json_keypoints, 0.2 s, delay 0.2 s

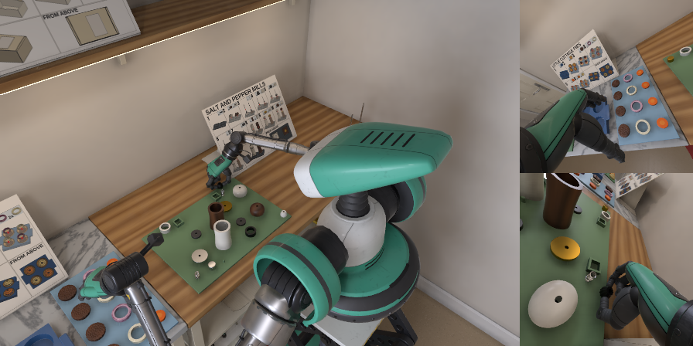R 645 -96 8, 0 0 -100, 30 95 0, 10, tips 18 30 106, 18 63 107, 6 45 63, -10 43 56, -22 42 51. L 342 480 239, 0 0 -100, -96 -26 0, 96, tips 15 12 123, 21 -106 124, 4 -106 125, -13 -107 122, -28 -104 102. Base. Camera -231 600 1037, 52 -55 -65, -73 -69 0
{"right": {"points": [645.2, -95.7, 127.9, 640.3, -110.2, 8.0, 649.1, -82.0, 7.8], "thumb": [17.8, 29.6, 106.3], "index": [17.7, 63.5, 107.5], "middle": [6.2, 44.7, 63.2], "ring": [-10.2, 43.2, 55.8], "little": [-21.9, 41.6, 50.9]}, "left": {"points": [342.1, 480.5, 358.9, 286.3, 464.8, 238.9, 398.2, 495.5, 238.9], "thumb": [15.1, 12.0, 123.1], "index": [21.1, -105.7, 124.2], "middle": [4.0, -106.2, 125.3], "ring": [-12.5, -106.9, 121.5], "little": [-28.1, -104.4, 102.2]}, "base": [0.0, 0.0, 0.000]}

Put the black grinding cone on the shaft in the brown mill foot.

{"right": {"points": [645.4, -95.3, 140.1, 641.9, -105.3, 20.1, 647.9, -86.2, 20.0], "thumb": [18.2, 35.0, 103.3], "index": [18.9, 56.0, 104.4], "middle": [6.2, 44.8, 63.1], "ring": [-10.3, 43.7, 55.5], "little": [-21.5, 41.6, 50.9]}, "left": {"points": [342.0, 480.3, 358.9, 286.2, 464.6, 238.9, 398.1, 495.3, 238.9]}}
